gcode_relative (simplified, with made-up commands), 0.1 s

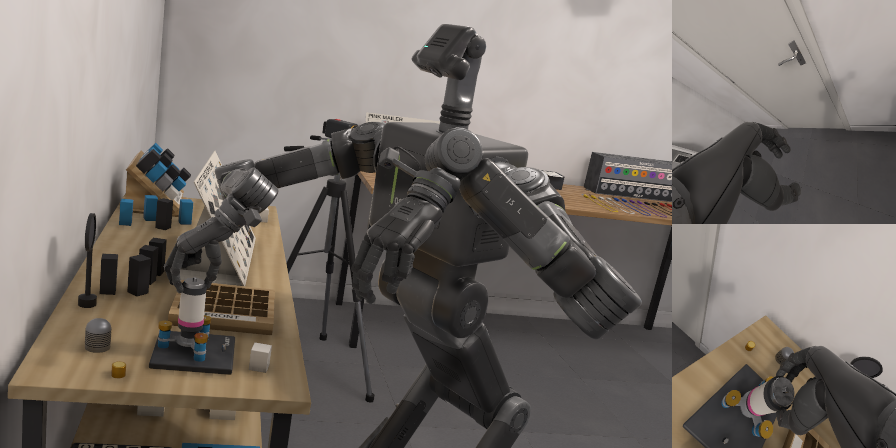R 490 -155 153, 0 0 -100, 93 -37 0, 38, tips 3 20 123, 26 73 126, 7 73 125, -9 41 58, -21 40 53. L 452 326 329, 0 0 -100, -98 -18 0, 45, tips 15 -17 124, 24 -76 125, 6 -77 125, -10 -40 66, -21 -39 59. Base. Camera 1132 1023 690, -62 -74 -27, -78 60 14

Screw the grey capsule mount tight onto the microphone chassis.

T1 G91 G1 X-0.5 Y-0.8 Z0.3 A-0.1 B-0.3 C-1.2 S19.3
T1 M100 (thumb) 1.1 0.1 -0.1
T1 M100 (ring) -0.9 1.6 -1.4
T2 G91 G1 X-0.8 Y-0.7 Z0.5 A0.0 B0.0 C0.0 S45.0
